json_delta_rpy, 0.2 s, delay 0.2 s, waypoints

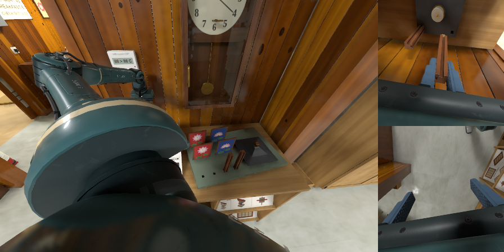R 229 -542 1137, 0 0 -100, 0 100 0, 110. L 191 752 998, 11 18 -98, -84 55 0, 20. Base. Head 59 41. Camera 73 72 1417, 39 64 -66, 86 -52 0

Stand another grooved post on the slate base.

{"right": {"position": {"x": 0.0, "y": 0.0, "z": -0.3}}, "left": {"position": {"x": -26.2, "y": 29.2, "z": -64.8}, "rotation": {"roll": 0.5, "pitch": 0.3, "yaw": 5.5}, "grip": 0.00}, "base": {"forward": 0.2, "left": 0.4, "turn_left": -0.1}, "head": {"pan": -0.1, "tilt": 0.0}}
